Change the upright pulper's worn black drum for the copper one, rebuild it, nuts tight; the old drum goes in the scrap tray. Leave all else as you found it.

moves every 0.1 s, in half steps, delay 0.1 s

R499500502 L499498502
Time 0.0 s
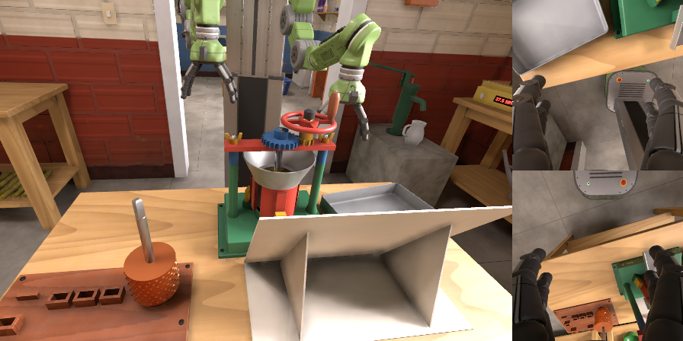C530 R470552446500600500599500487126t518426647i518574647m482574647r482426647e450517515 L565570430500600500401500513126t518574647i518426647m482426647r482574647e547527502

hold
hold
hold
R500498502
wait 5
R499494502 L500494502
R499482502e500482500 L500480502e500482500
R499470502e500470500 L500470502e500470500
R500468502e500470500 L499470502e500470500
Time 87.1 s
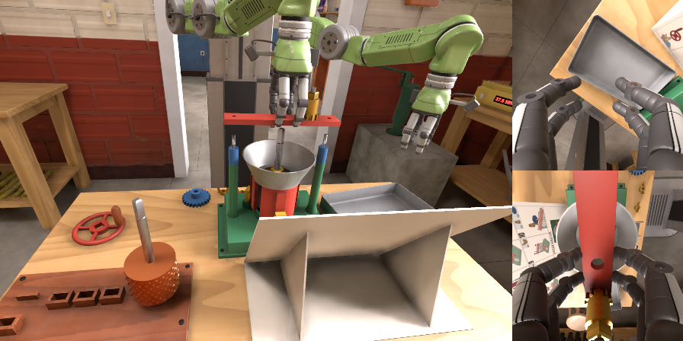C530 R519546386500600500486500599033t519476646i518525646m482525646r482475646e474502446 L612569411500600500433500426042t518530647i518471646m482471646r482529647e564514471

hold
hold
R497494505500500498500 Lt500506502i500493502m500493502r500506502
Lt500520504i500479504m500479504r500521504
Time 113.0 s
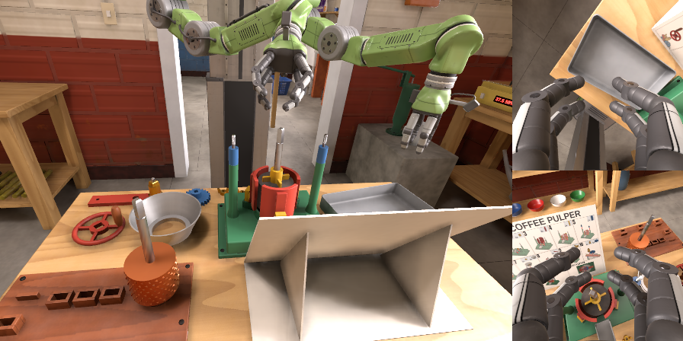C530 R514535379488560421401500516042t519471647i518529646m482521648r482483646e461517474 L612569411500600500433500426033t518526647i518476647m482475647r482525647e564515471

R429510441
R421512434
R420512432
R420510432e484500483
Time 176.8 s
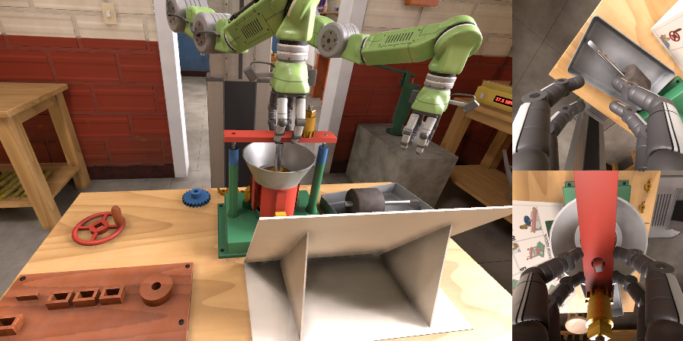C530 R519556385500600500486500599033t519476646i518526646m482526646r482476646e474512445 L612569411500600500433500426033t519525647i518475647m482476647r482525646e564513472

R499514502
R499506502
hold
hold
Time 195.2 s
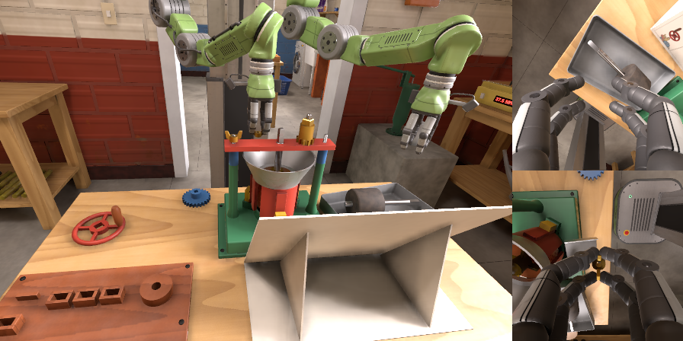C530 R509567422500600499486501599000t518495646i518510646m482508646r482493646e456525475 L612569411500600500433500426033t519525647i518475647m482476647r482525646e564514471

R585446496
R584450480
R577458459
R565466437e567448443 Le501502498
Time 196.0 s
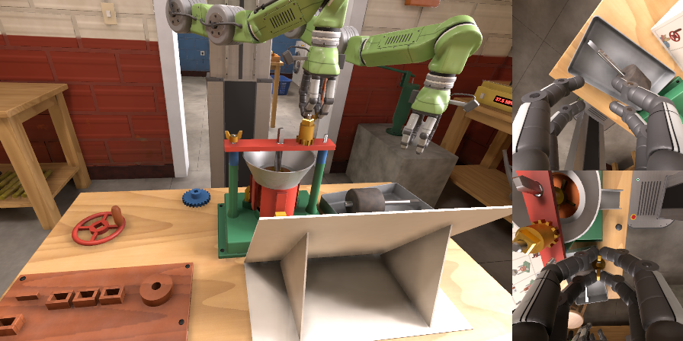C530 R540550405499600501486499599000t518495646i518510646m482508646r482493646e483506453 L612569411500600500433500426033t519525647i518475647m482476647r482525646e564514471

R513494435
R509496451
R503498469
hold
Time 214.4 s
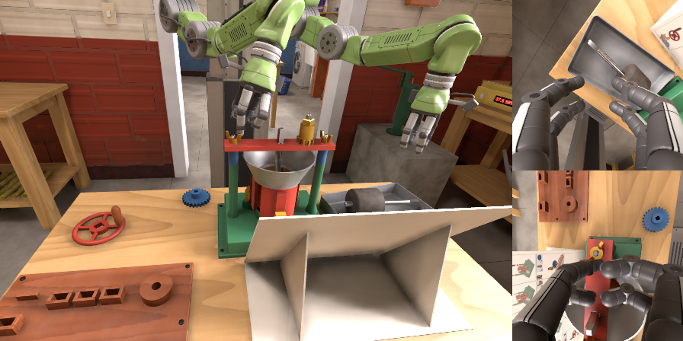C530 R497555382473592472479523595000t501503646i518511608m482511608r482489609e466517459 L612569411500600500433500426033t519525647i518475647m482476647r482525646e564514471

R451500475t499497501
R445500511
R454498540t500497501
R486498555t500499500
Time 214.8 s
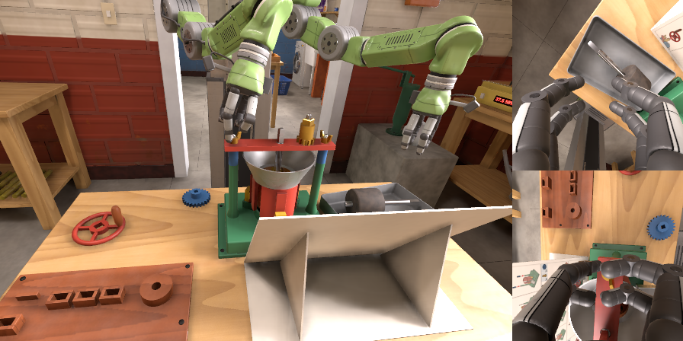C530 R489555379474592472479523595000t499498648i518511608m482511608r482489609e464517457 L612569410500600500433500426033t519525647i518475647m482476647r482525646e564514471

R520500551
R547500524t500502499
R554500495t500504498
R542500468t499503498
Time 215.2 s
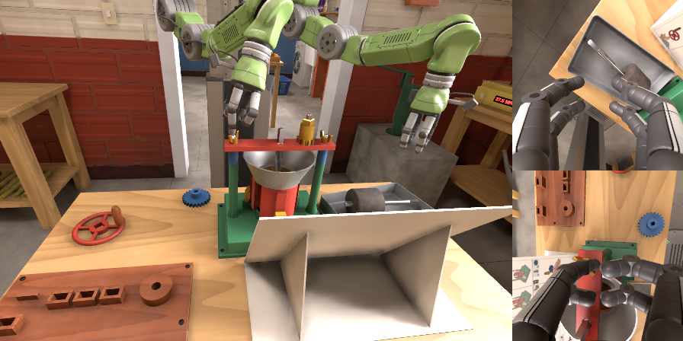C530 R493555386473592471479523595000t501498648i518511608m482511608r482489609e463519462 L611569411500600500433500426033t519525647i518475647m482476647r482525646e564514471

R515500449
R479500454
R452500472
R447498502t500496501
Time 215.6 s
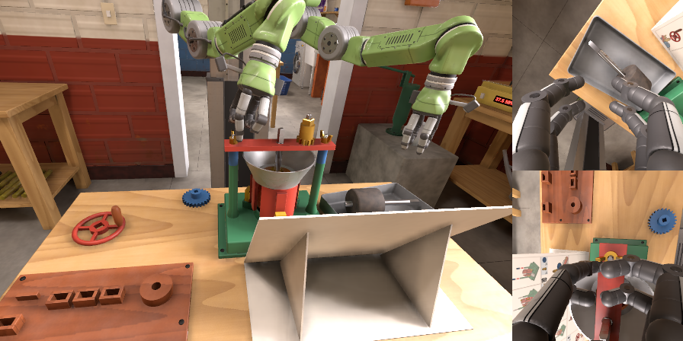C530 R495556377473592472479522595000t500501646i518511608m482511608r482489609e467516455 L612569411500600500433500426033t519525647i518475647m482476647r482525646e564514471

R459496526t500497501
R477498534t500499501
R495500532t501505498
R506500525
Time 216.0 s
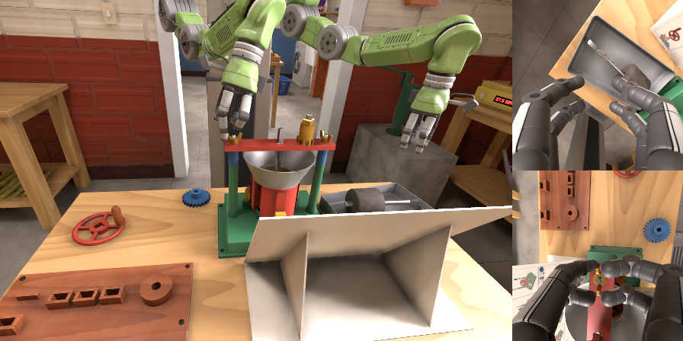C530 R487555381474592471479523595002t499493649i518511608m482511608r482489609e462519460 L612569411500600500433500426033t519525647i518475647m482476647r482525646e564514471

R509502520
R510502516t501506497
R510500514t500506497
R509500512
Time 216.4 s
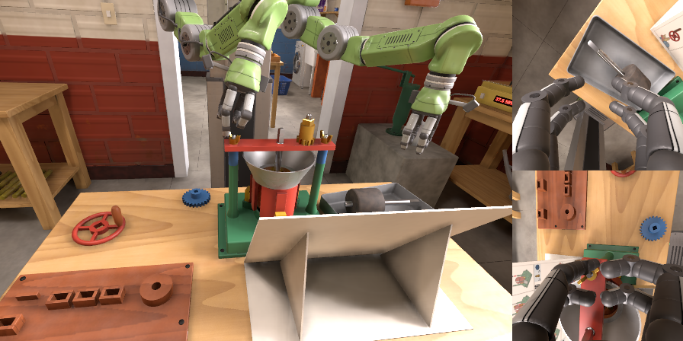C530 R489556384473592471479523595000t502495648i518511608m482511608r482489609e461519462 L612569410500600500433500426033t519525647i518475647m482476647r482525646e564514471

hold
Rt498507497
Rt498508496
Rt497509496
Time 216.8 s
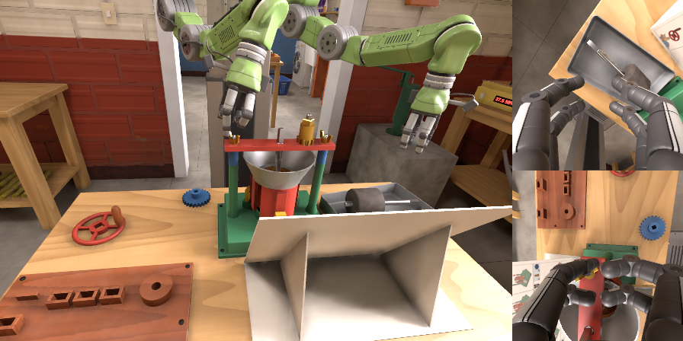C530 R489556385473592471479523595001t502495649i518511608m482511608r482489609e462519463 L612569411500600500433500426033t519525647i518475647m482476647r482525646e564514471

R511500510t497511494
R513500511t497512494
R513500511t497513493
Rt497509495
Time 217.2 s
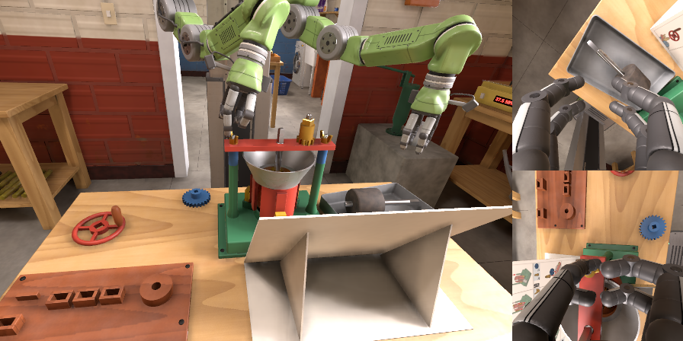C530 R490556385473592471479524595000t502499647i518511608m482511608r482489609e462519463 L612569410500600500433500426033t519525647i518475647m482476647r482525646e564514471

Rt496509495
Rt496506496
R509498510t496507495
R499494504t495504496
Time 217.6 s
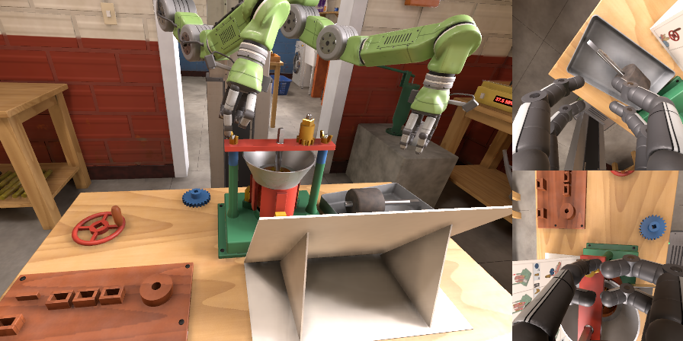C530 R490556385473592471479524595000t501498647i518511608m482511608r482489609e462519463 L611569411500600500433500426033t519525647i518475647m482476647r482525646e564514471

R491490498t495505496
R492476500t496502497
R495464503t497502498
R488468509501500498500t497498499
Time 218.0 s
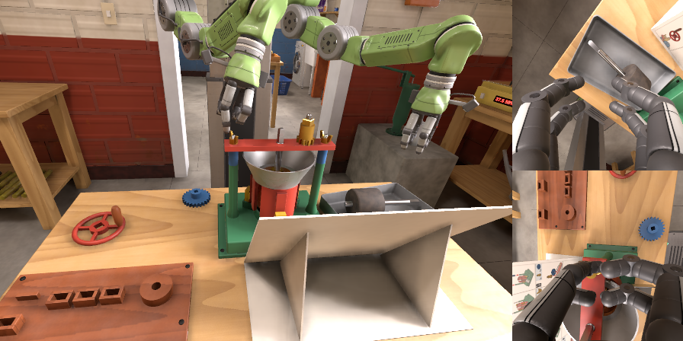C530 R488552385474592472479523595000t499501645i518511608m482511608r482489609e461518462 L612569411500600500433500425033t519525647i518475647m482476647r482525646e564514472

R478482513503498497500t500497501
R466496522505498497500t501498502
R458506532509498494500t501499502
R447516543510496491500t501499501
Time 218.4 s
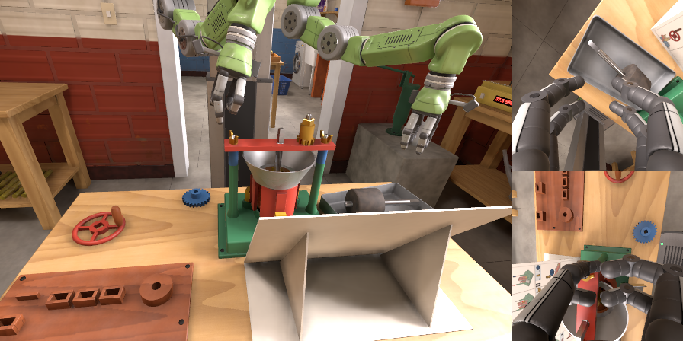C530 R483549388476594474478521595000t500499647i518511608m482511608r482489609e459517464 L612569411500600500433500426033t519525647i518475647m482476647r482525646e564514471

R436526552512494491500
R435544554514494490500t500501499
R443560553516494488500
R453574546516494488500t500501500
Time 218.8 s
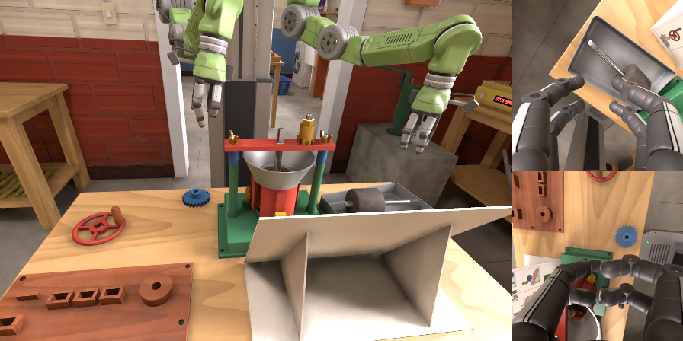C530 R471557399485597482475514596000t500499647i518511608m482511608r482489609e450520475 L612569411500600500433500426033t519525647i518475647m482476647r482525646e564514471

R464584539514494489500
R475590535514494490500
R481594531514494490500
R485594524510494491500
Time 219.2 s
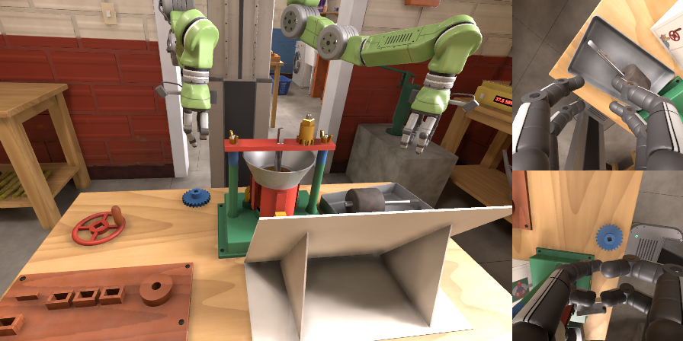C530 R464576408493600493471505596000t500500647i518511608m482511608r482489609e444527483 L612569411500600500433500426033t519525647i518475647m482476647r482525646e564514471

R487594522508496492500
R490594519506498492500
R491592512503498495500
R494580508501498498500
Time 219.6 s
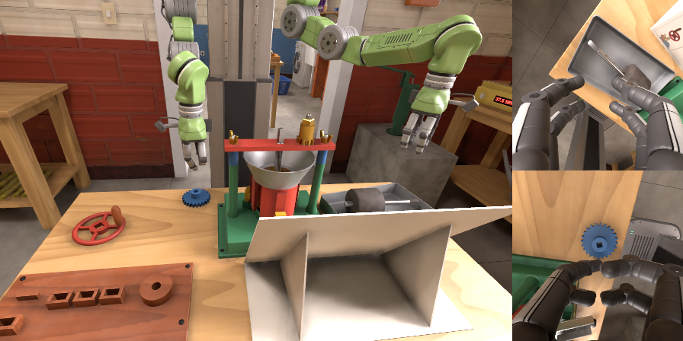C530 R462597412499600499469500595000t500500647i518511608m482511608r482489609e443533487 L612569411500600500433500426033t519525647i518475647m482476647r482525646e564514471

R497564505
R499536502
R499512504
hold
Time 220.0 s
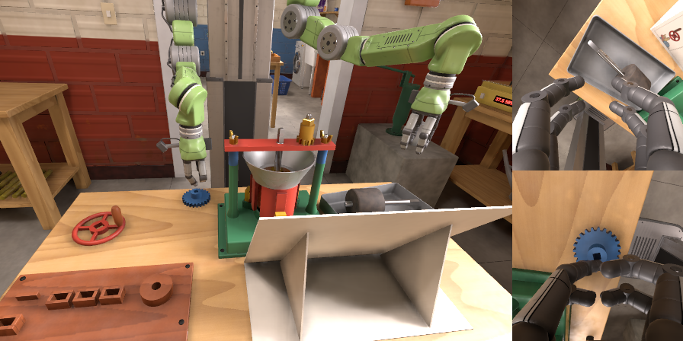C530 R462608412500600500469500595000t500500647i518511608m482511608r482489609e443536487 L612569411500600500433500426033t519525647i518475647m482476647r482525646e564514471

hold
Ri500500501m500500501
Rt502489504i500503512m500503512r500496511
Rt506467507i500520531m500520531r500480530
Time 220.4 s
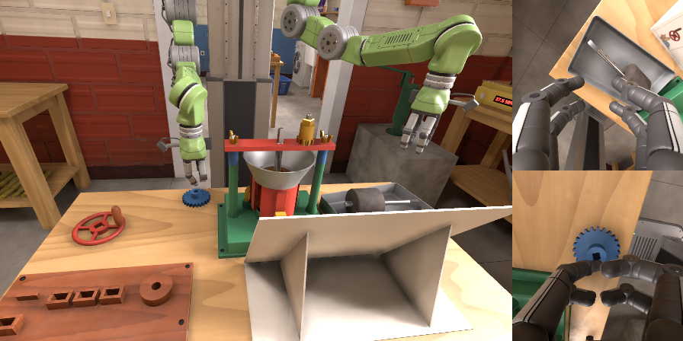C530 R462608413500600500469500595000t500499647i518511609m482511609r482489609e443536487 L612569411500600500433500426033t519525647i518475647m482476647r482525646e564514471

Rt511445504i500546537m500546537r500454537
Rt515444497i500555524m500555524r500445524
Rt511459492i500538507m500539507r500461508
Ri500521499m500521499r500478499
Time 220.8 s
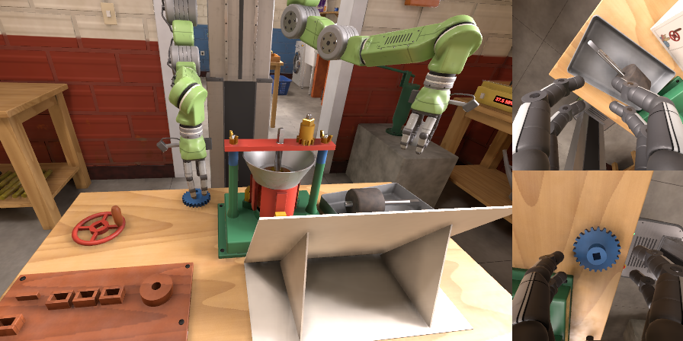C530 R462608413500600500469500595106t514439651i518561649m482561649r482439648e443536487 L612569411500600500433500426033t519525647i518475647m482476647r482525646e564514471

Rt503492497
Ri500504499m500504499r500496499
Lt500501500m500499500r500501500
Lt500507502i500493502m500492502r500507502
Lt500523504i500477504m500477504r500523504
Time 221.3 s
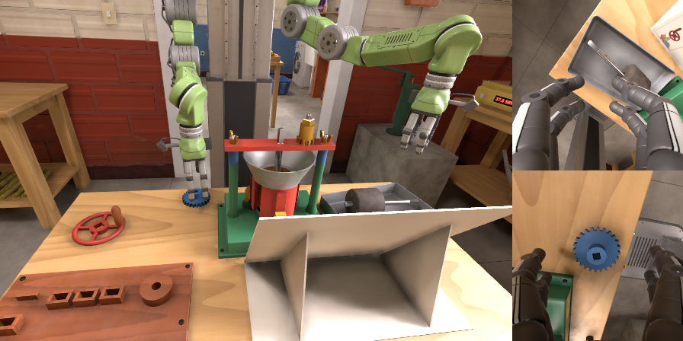C530 R462608413500600500469500595126t519426647i518573647m482574647r482426647e443536487 L612569411500600500433500426034t519525647i518475647m482475647r482525647e564514471

Lt500537502i500461502m500462502r500538502
Lt500535499i500460498m500460498r500540498
Lt500526496i500472496r500528496
hold
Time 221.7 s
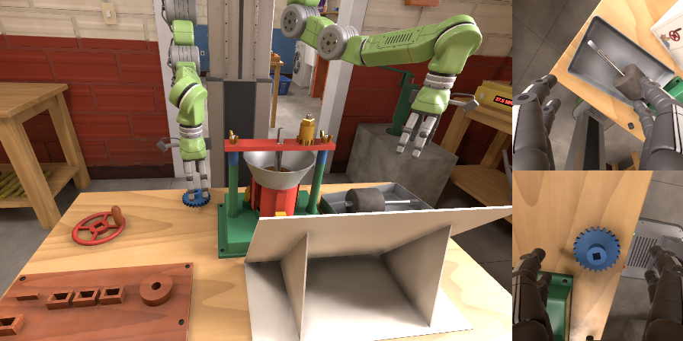C530 R462608413500600500469500595126t519426647i518574646m482574647r482426646e443536487 L612569411500600500433500426114t519565649i518434649m482434649r482566649e564514471

hold
Li500499499m500498499
R498502500t500503500i500497500m500498500r500503500 Lt500496500i500502499m500501499r500498499
R498516500t500508500i500492500m500492500r500508500 Lt500486500i500508500m500507500r500492500
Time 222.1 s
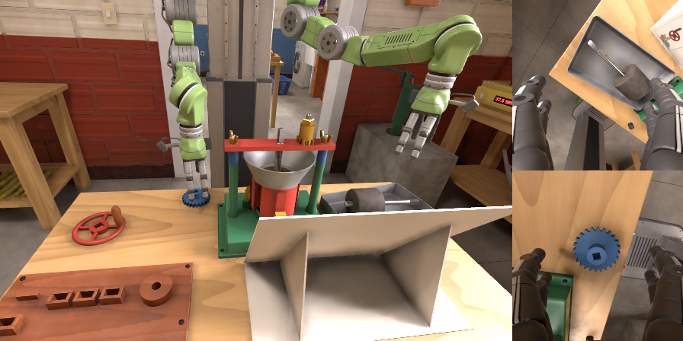C530 R462608413500600500468500595126t519426647i518574646m482574647r482426646e443536487 L612569411500600500433500426126t519574647i518426647m482427647r482574647e564514471

R500532500t500512500i500488500m500488500r500512500 Lt500488500i500511500m500511500r500489500
R500542500t500511500i500488500m500489500r500512500 Lt500491500i500511500m500511500r500489500
R498544500t500508500i500489500m500489500r500511500 Lt500495499i500510499m500510499r500489499
R498536500t500506500i500496500m500496500r500504500 Lt500496499i500511499m500510499r500489499
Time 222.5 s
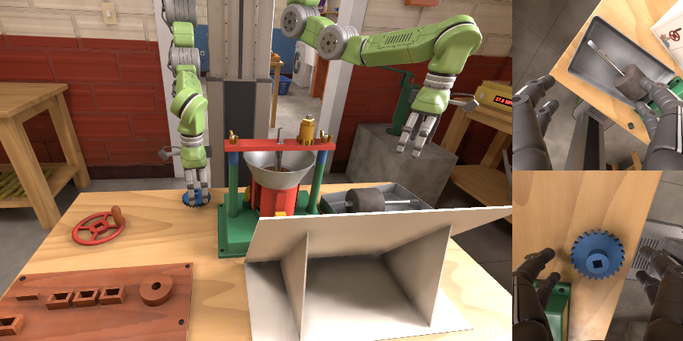C530 R462615412500600500468500595104t519439647i518560647m482561647r482440647e443537486 L612569411500600500433500426104t519559647i518439647m482439647r482561647e564514471

R500526502t500505500i500495500m500496500r500504500 Lt500496500i500511500m500511500r500489500
R499516504i500499500m500500499r500501500 Lt500494500i500512500m500512500r500487500
Rt500500501i500490501m500490501r500511501 Lt500493500i500513500m500512500r500487500
Rt500497500i500499500m500499500r500501500 Lt500492500i500512500m500512500r500488500
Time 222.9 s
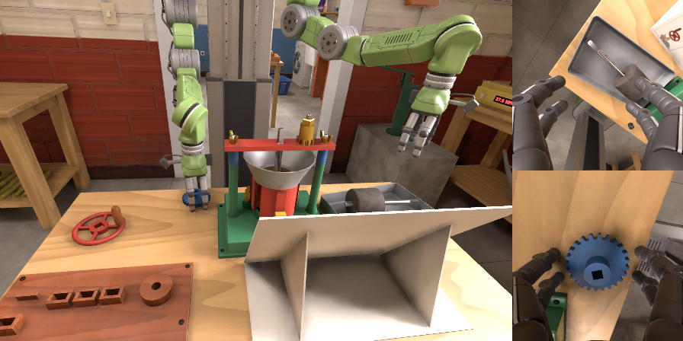C530 R462621412500600500468500595094t519445647i518555647m482556647r482444647e444538485 L612569411500600500433500426083t519553647i518453647m482453647r482546647e564514471

Rt500501500m500499500r500501500 Lt500492500i500512500m500512500r500488500
Rt500511500i500487500m500486500r500513500 Lt500491500i500512500m500512500r500488500
Rt500521499i500472498m500471498r500528498 Lt500491500i500512500m500512500r500488500
R500502500t500500499i500502499m500502499r500498499 Lt500490500i500505500m500506500r500495500
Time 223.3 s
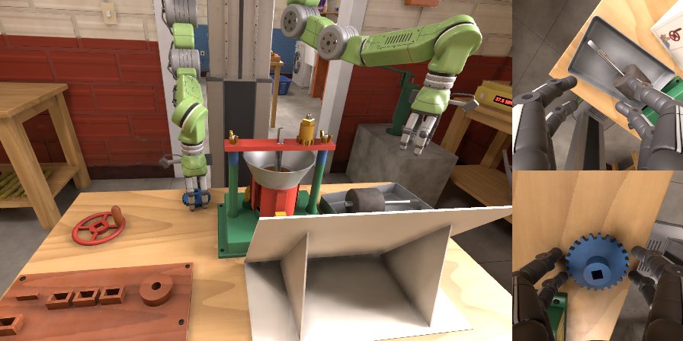C530 R462620412500600500469500595079t519451647i518547647m482547647r482453647e444538485 L612569411500600500433500426058t519542647i518468647m482467647r482532647e564514471

R500504500500498500500t500492499i500513499m500514499r500488499 L500500500t500488500i500505500m500505500r500495500
Rt500489499i500516499m500517499r500486499 Lt500488500i500504500m500504500
R499502502t500496500i500512499m500513499 Lt500498499i500505499m500505499r500495499
Lt500492498i500516496m500516496r500485496
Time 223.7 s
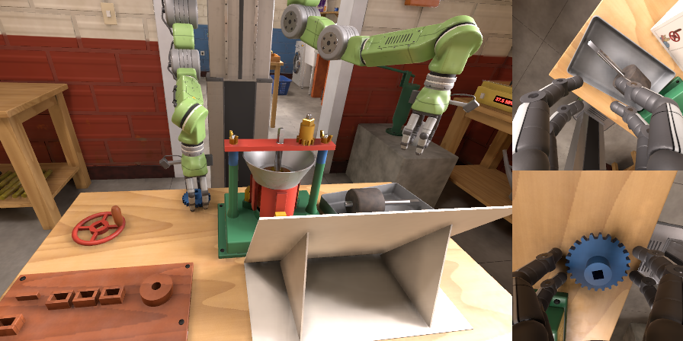C530 R462621412500600500468500595091t519447646i518554646m482554646r482447646e444538484 L612569410500600500433500426037t519528647i518475647m482474647r482525647e564514471

Ri500499500m500500501 Lt500496500i500501500m500501500r500499500
Rt500508500i500494501m500494501r500505501 Lt500491499i500508498m500509498r500492498
Rt500506500i500493501r500506501 Lt500500501i500493502m500493502r500507502
Rt500502500i500493501m500499500
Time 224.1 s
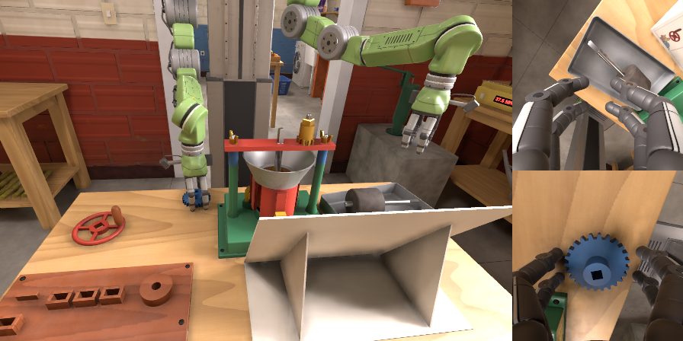C530 R462621412500600500468500595089t519451647i518556646m482556646r482445646e444538485 L612569411500600500433500426023t518522645i518483645m482483645r482518645e564514471

Ri500494500r500505500
Ri500495500r500505500
Ri500495500m500501500r500505500
Rt500502500i500494500r500505500
Rr500505500
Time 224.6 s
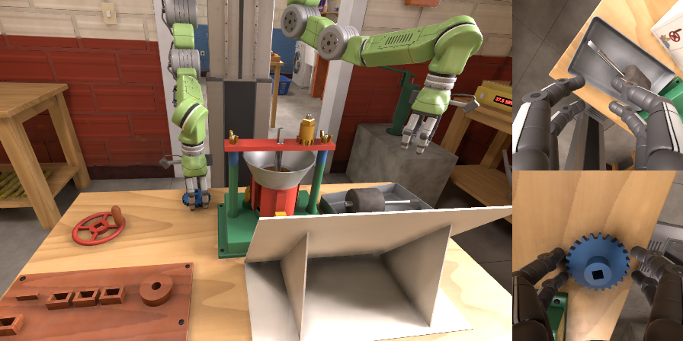C530 R462621412500600500468500595083t519451647i518550646m482555647r482450646e444538484 L612569411500600500433500426031t519524646i518476647m482476647r482524646e564514471

Rt500503500i500494500r500505500
Ri500494500r500506500
Rt500502500
Ri500495500r500505500
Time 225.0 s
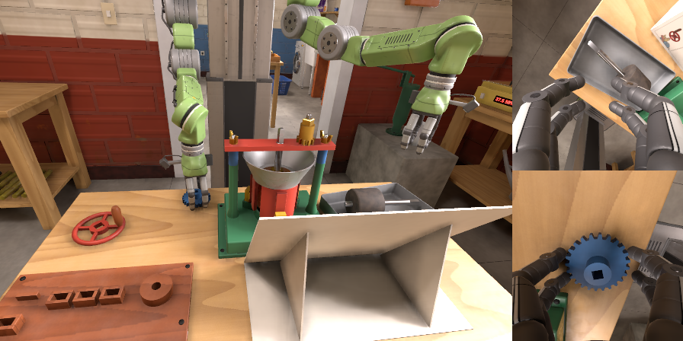C530 R462621412500600500468500595074t519454647i518544646m482556647r482455646e444538484 L612569411500600500433500426032t519524646i518476647m482476647r482524646e564514471

Rt500502500i500495500r500505500
Rt500502500i500499500r500505500
Rt500503500r500501500
Rt500504500
Rt500504500
Rt500504500
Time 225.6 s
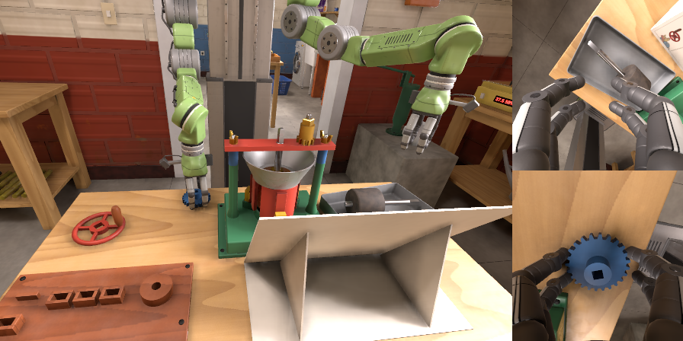C530 R462621412500600500468500595069t519458647i518543646m482556647r482458646e444538484 L612569411500600500433500426032t519524646i518476647m482476647r482524646e564514471

Ri500494500m500494501r500506500
Rt500512498i500480498m500480500r500520498
Rt500521495i500467493m500466497r500532493
Rt500524495i500462491m500465497r500535491
R498492500i500459489m500479498r500533491
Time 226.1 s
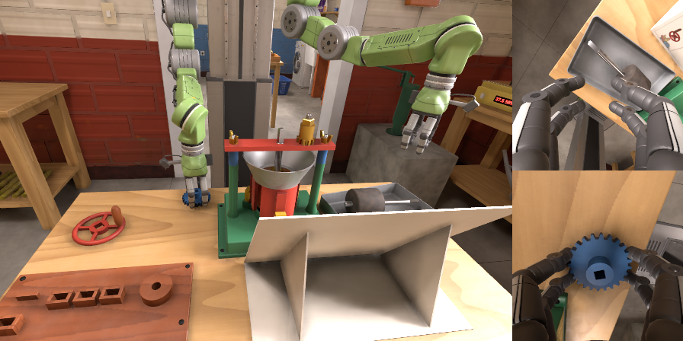C530 R462621412500600500468500595064t519463646i518543646m482542646r482462646e444538484 L612569411500600500433500426032t519524646i518476647m482476647r482524646e564514471

R498470500t500521495i500461490m500480498r500533491
R500440498i500463491
R501412498
R501400498500502500500
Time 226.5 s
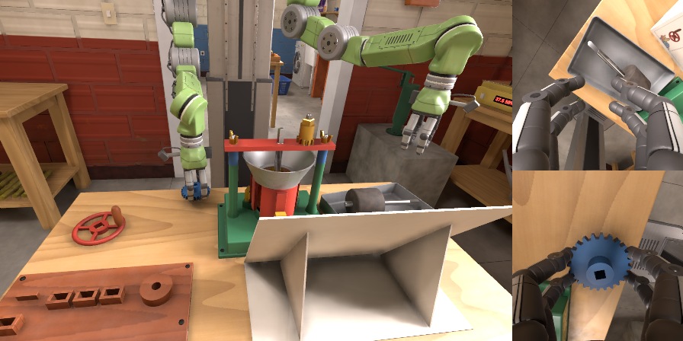C530 R462612412500600500468500595063t519464646i518543646m482542647r482462646e443537486 L612569410500600500433500426032t519524646i518476647m482476647r482524646e564514471

R504394493
R507392488502502500500 L499498502
R508392484502504500500
R509394479500506500500
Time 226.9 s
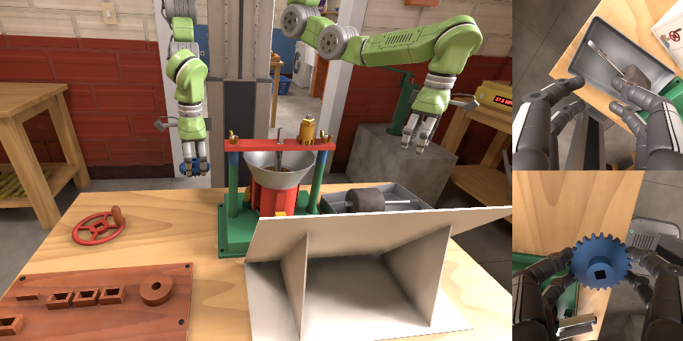C530 R463590410500600500469500595063t519464646i518543646m482542647r482463646e444533485 L612569411500600500433500426032t519524646i518476647m482476647r482524646e564514471

R511396479500506500500
R517396475500506500500
R527398473500506500500
R538404470502506500500
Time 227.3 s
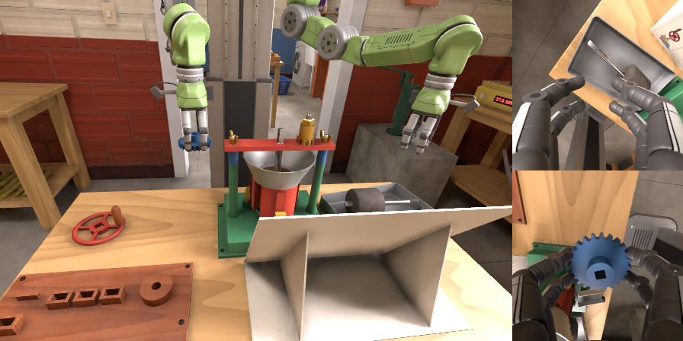C530 R466569405500600499474501597063t519464646i518543646m482543647r482463646e445526479 L612569411500600500433500426032t519524646i518476647m482476647r482524646e564514471

R552414469502506500500
R568428467500506500500
R580446467500506500500
R589462467500506500500
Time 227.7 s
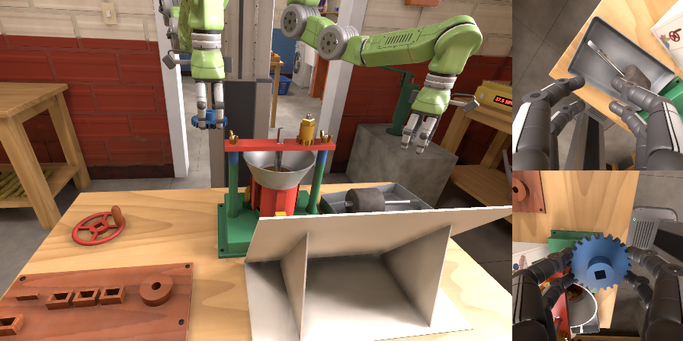C530 R479552398500600500478500598063t519464646i518543646m482543647r482463646e451516467 L612569411500600500433500426032t519524646i518476647m482476647r482524646e564514471

R594474470500506498500
R596484471498506499500
R594490472498506499500
R586492473
